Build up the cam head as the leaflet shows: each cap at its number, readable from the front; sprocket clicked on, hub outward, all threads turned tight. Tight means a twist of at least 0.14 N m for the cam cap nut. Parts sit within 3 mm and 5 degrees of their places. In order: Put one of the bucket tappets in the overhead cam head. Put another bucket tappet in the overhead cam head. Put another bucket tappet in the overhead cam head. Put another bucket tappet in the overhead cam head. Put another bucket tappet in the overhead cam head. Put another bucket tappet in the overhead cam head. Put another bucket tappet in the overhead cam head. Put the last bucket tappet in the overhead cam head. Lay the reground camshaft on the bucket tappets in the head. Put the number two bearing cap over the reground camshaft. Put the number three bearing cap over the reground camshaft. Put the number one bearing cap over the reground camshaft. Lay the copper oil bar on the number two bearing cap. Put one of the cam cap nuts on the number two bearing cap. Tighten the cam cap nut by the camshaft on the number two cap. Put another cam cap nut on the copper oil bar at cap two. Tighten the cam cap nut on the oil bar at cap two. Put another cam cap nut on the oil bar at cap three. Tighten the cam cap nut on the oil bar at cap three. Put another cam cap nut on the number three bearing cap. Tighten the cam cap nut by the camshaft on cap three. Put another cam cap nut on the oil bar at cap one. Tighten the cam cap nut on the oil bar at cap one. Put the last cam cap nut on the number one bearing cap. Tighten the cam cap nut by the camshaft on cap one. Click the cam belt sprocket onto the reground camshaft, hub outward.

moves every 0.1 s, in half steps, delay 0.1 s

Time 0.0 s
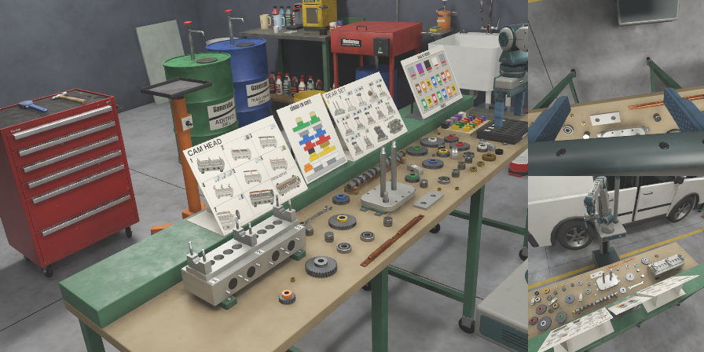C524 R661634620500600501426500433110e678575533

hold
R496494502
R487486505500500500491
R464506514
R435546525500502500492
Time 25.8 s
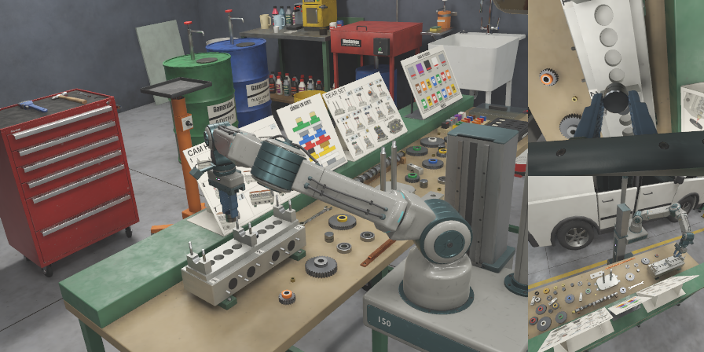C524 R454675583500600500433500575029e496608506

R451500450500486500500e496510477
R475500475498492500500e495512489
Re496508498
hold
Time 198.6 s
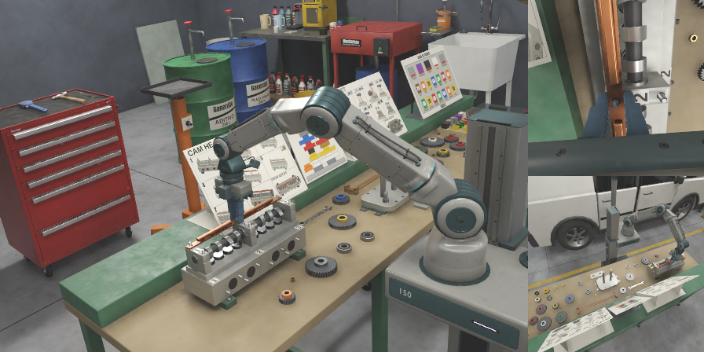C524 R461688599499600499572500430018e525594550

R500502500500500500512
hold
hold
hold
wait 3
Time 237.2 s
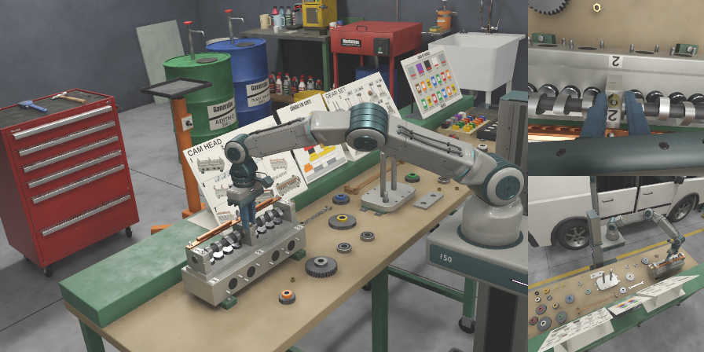C524 R471687589500600500461500408020e550607558

R500498502500380500500
R500500500500378500500
R500500498500378500500
R502500502500380500500e504490519
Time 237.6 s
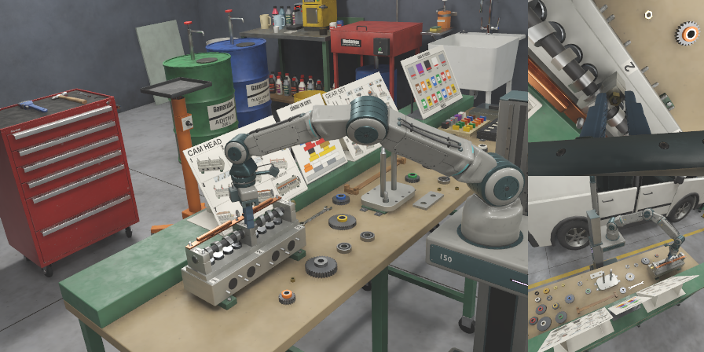C524 R471687589500600500546500411020e551604563

R502498502500380500500
R500500500500378500500
R500500500498378500500
R500500502498380500500
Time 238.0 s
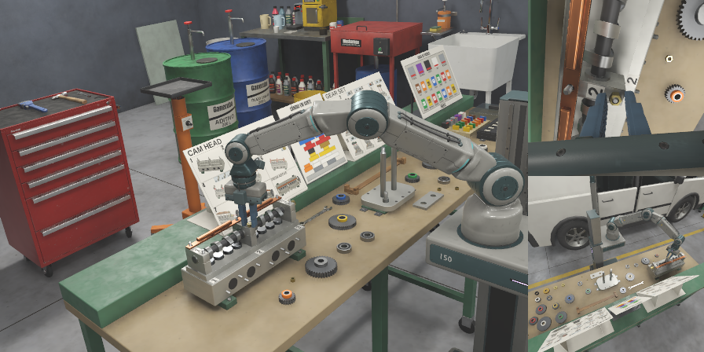C524 R471687589500600500598500478020e552603568

R500500500500380500500
R500500500500384500500
R500500500500404500500
R500500502500430500500
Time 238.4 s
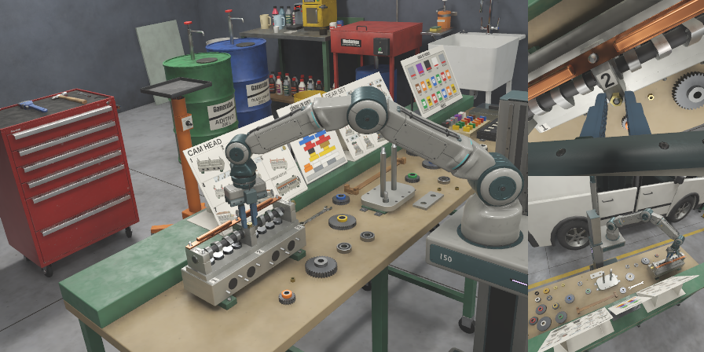C524 R471687589500600500581500558020e553602574

R500500500500462500500
R500500498498486500500
hold
hold
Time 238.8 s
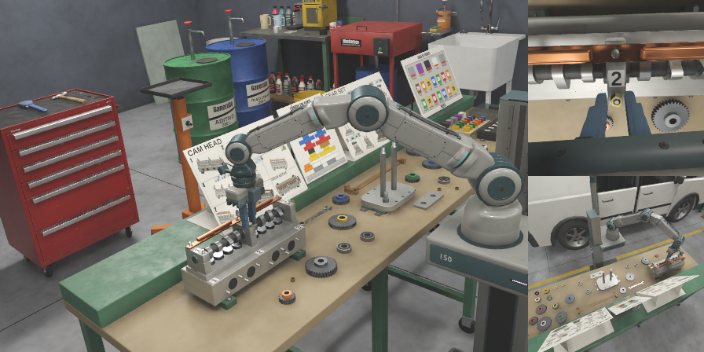C524 R471687589500600500565500576020e553602575

R500500500500500500480
hold
R500500500
hold
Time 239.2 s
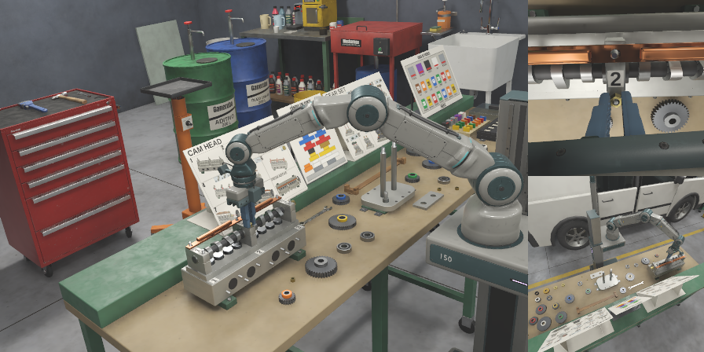C524 R471687589500600500565500576012e553602575

R500500500500504502500
R500500500500524502500e500498486
R500500500502550500500
R500500498502580500500
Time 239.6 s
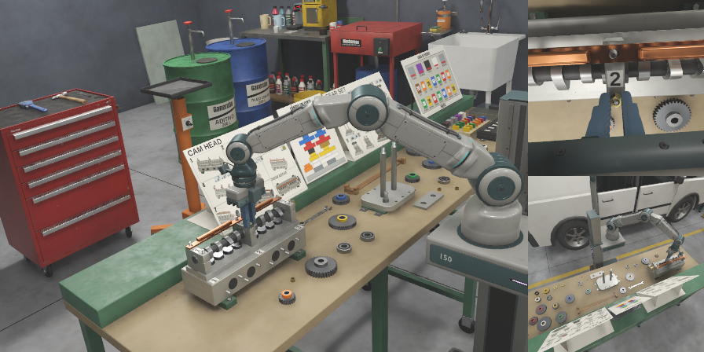C524 R471687590500600500573501568012e553601573

R500500498500604500500
R500500498500616500500
R500500498500618500500
R500500498500618500500
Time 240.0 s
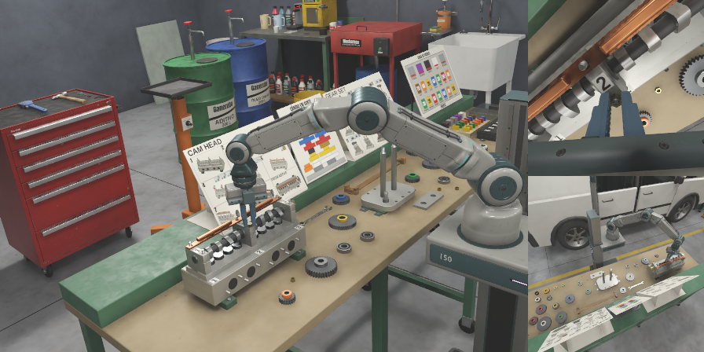C524 R471687590500600500600500501012e553602568

R500500498500618500500
R498500498500618500500
R498498496500618500500e493514469
R498498496500618500500
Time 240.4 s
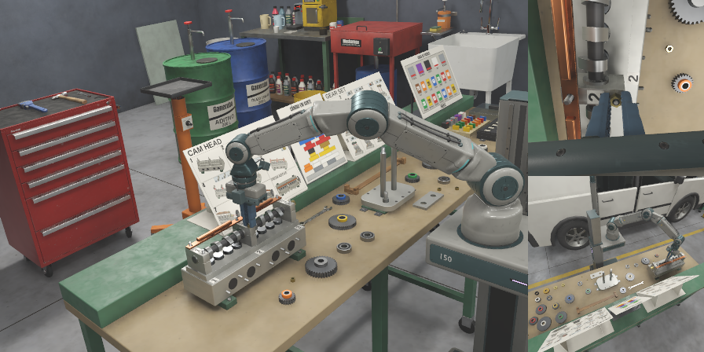C524 R471687590500600500566500425012e551604563

R498498496500618500500
R498498496500618500500
R498500496500618500500
R498500496500618500500
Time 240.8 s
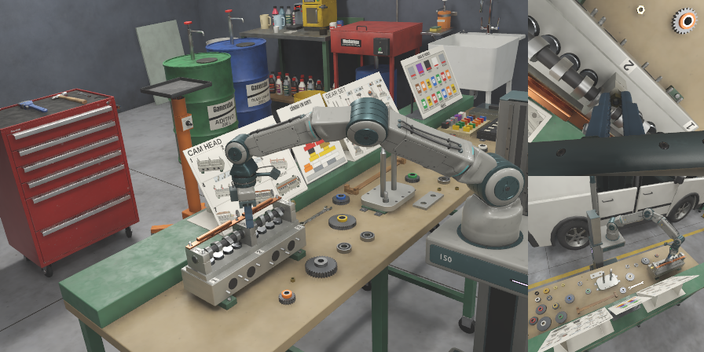C524 R471687590500600500487500401012e550607558

R499500494500618500500e493516473
R499500494500618500500
R499500494500618500500
R499500494500618500500
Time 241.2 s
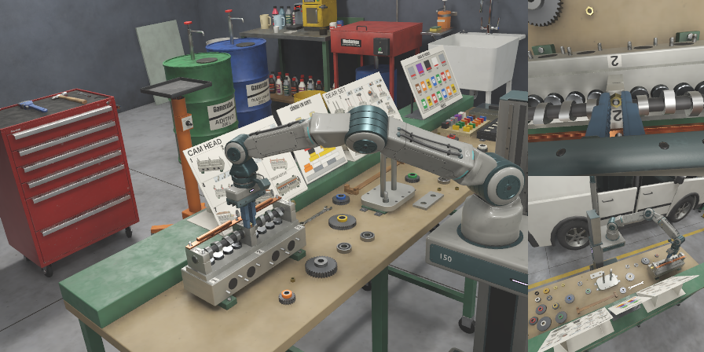C524 R471687590500600500417500445012e549610554

R499500494500614500500
R499500494500594500500e496516481
R499500494500572500500
R499500494500558500500
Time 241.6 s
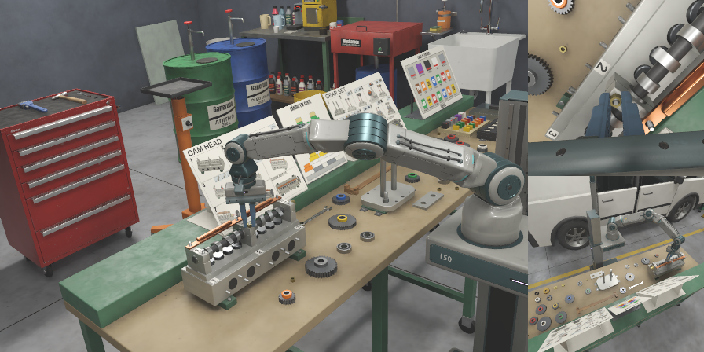C524 R471687590500600501401500516012e548613550

R499500494500554502500
R499500494498552502500
R499500494498552500500
R499500494498552500500
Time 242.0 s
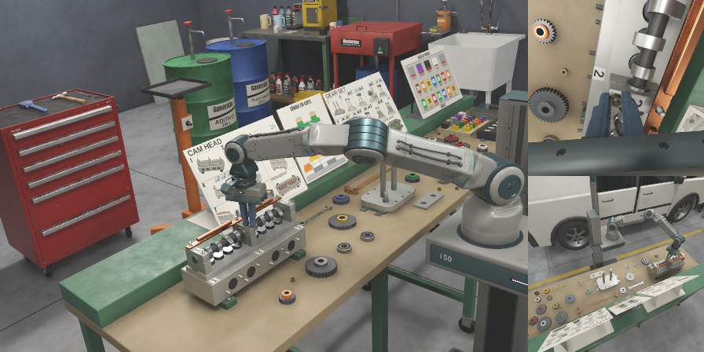C524 R471687590500600501415500552012e548614549

R499500494500550500500
R499500494500532500500
hold
R500500498500500500500
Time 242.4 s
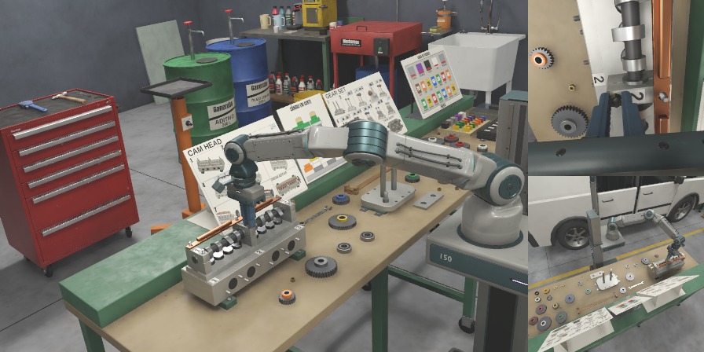C524 R471687590500600501433499574012e547615548

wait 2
R500500498
hold
R500500498500500500510
hold
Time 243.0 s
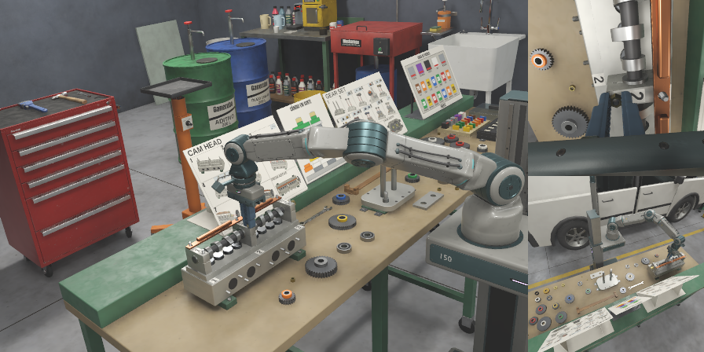C524 R471687590500600501432499574012e547615548

R500500498498498500500
hold
hold
R502500502
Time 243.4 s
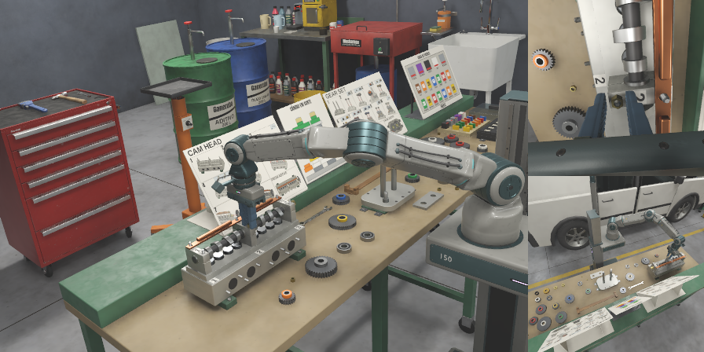C524 R471687590500600500432500573022e547615549

hold
R500500500
hold
R502494500
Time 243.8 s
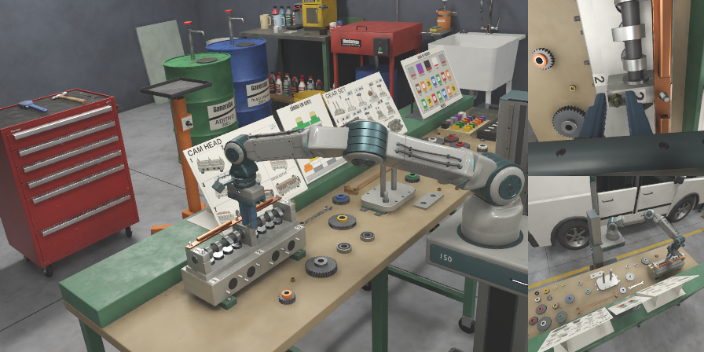C524 R471687590500600500432500573022e547615549

R510476505
R523458514500496500500
R556460538500488500500
R590476562500480500500
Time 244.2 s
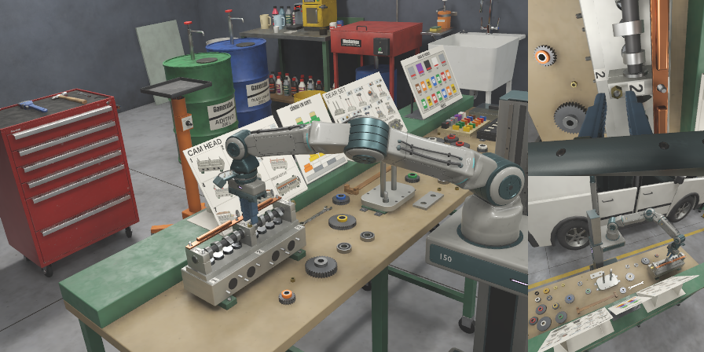C524 R474681592500600501430500572022e551609549

R609488574500478500500
R612492576500476500500e539438508
R614494577500476500500e538444516
R616494579500476498500e538446524
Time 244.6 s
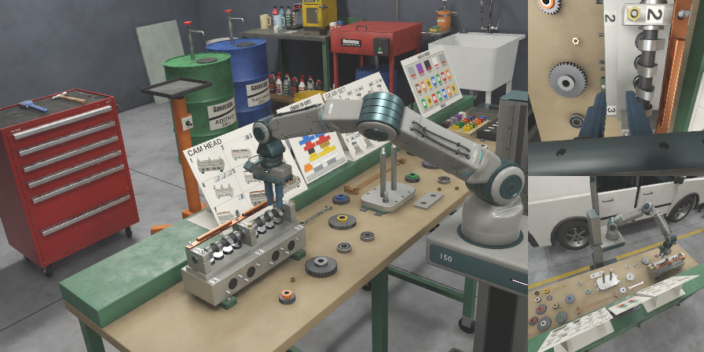C524 R496679607500600500419500559022e559595550

R616494579500476498500e537450534
R614496579500476500500e536452538
R614496579500476500500
R616494579500476498500
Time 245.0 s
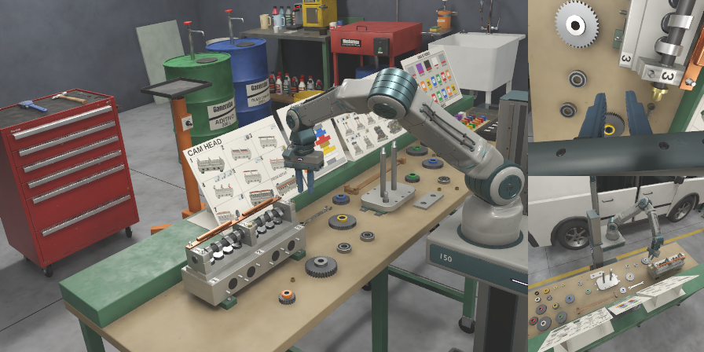C524 R520678624500600500410500544022e567584558

R614494577500476498500
R614496577500476500503
R614496579500476500500
R616494579500478500500
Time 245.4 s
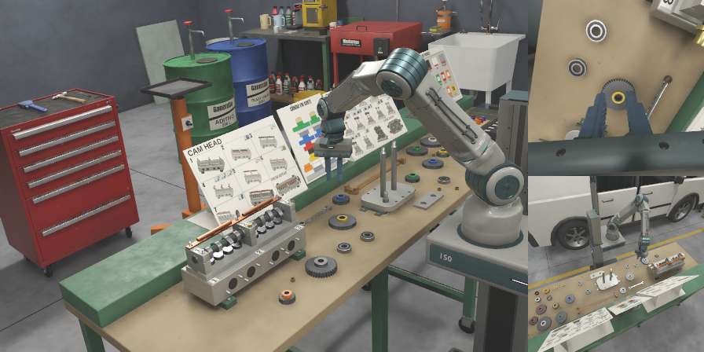C524 R544677640500600500404500528025e576577570

R614494579500478498500
R614496577500476498500
R614496577502476500500e530494560
R614496577502476500500
